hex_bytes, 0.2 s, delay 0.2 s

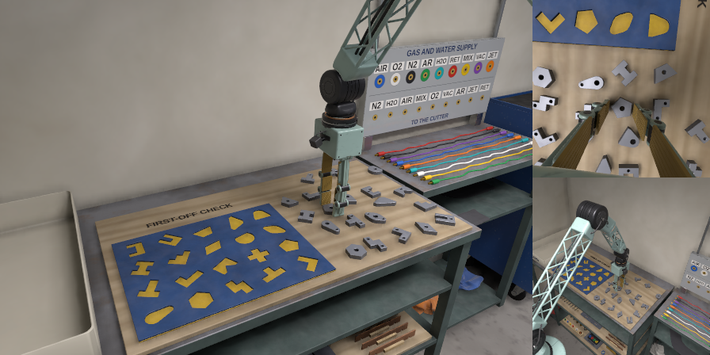R 190 582 994, 0 100 0, -39 0 92, 59. Base. Camera 1485, 0 45 89, 100 0 0

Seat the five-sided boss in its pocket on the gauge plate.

800800800800800800C61800800800
